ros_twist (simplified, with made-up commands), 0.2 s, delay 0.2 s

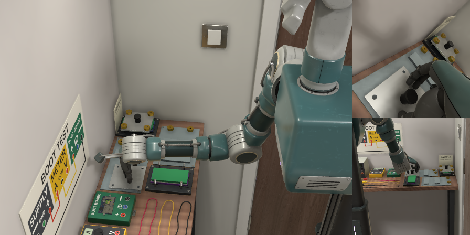R 513 -309 16, 1 -1 -100, 30 -95 1, 48, tips 15 14 124, 24 78 125, 6 78 125, -10 40 66, -21 39 60. Base. Camera 290 770 1108, 4 -78 -62, -100 -5 0

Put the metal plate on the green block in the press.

twist: {linear: {x: 0.000, y: 0.000, z: 0.000}, angular: {x: 0.00, y: 0.00, z: 0.00}}
gripper: {position: 0.035}
thumb: {thumb_x: 0.000, thumb_y: 0.011, thumb_z: 0.000}
index: {index_x: 0.000, index_y: -0.015, index_z: 0.000}
middle: {middle_x: 0.000, middle_y: -0.015, middle_z: 0.000}
ring: {ring_x: 0.000, ring_y: 0.000, ring_z: 0.000}
little: {little_x: 0.000, little_y: 0.000, little_z: 0.000}
cmd_vel: {linear: {x: 0.000, y: 0.000}, angular: {z: 0.00}}
